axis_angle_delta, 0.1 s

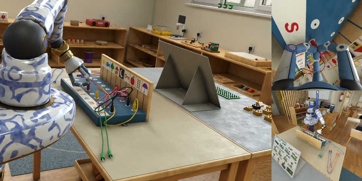R 548 301 808, 44 -50 -74, 56 -49 67, 3, tips 0 -9 130, 10 5 132, -9 4 132. Base. Camera -364 -764 1244, 73 62 -30, 67 -73 12

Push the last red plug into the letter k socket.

position: -0.2 0.2 0.5; rotation: -0.25 -0.97 0.04 0.5; gripper: 2.6; thumb: 0.0 -1.3 0.4; index: 0.9 0.6 0.1; middle: -1.0 0.7 0.1
base: 0.0 0.0 0.0
